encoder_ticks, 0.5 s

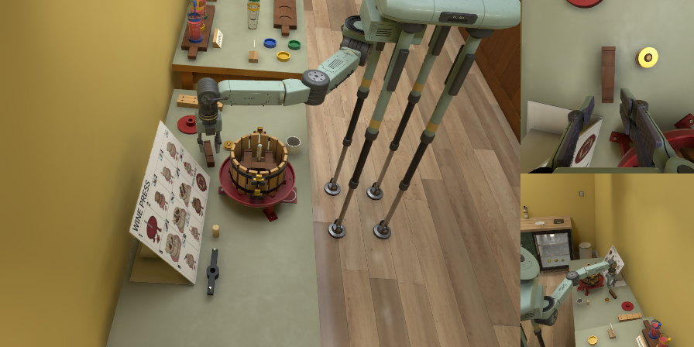R joints -64 94 88 53 86 95 86, 760 405 88, 0 -2 -100, -97 -25 0, 42. Torso joints 616. Base. Camera 615 1498 1180, -3 -67 -74, -100 -3 6
1318,3123,3047,2651,3030,3124,3030,42,616,0,0,2048

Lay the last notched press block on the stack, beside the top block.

1307,3078,3068,2670,3049,3078,3030,42,616,0,0,2048
